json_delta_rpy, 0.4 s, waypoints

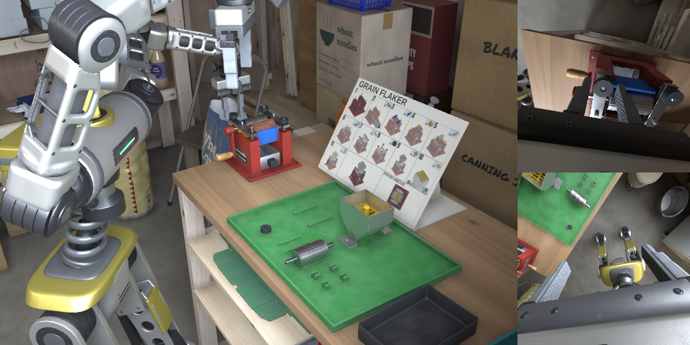R 339 39 506, 0 0 -100, 0 -100 0, 110. L 165 654 165, 1 0 -100, 79 61 1, 38. Base. Camera 564 -904 817, -18 86 -48, 98 18 -5

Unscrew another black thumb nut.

{"right": {"position": {"x": -0.1, "y": 0.2, "z": -0.1}}, "left": {"position": {"x": -0.8, "y": -0.2, "z": -0.7}, "rotation": {"roll": 0.4, "pitch": 0.6, "yaw": -55.4}}}
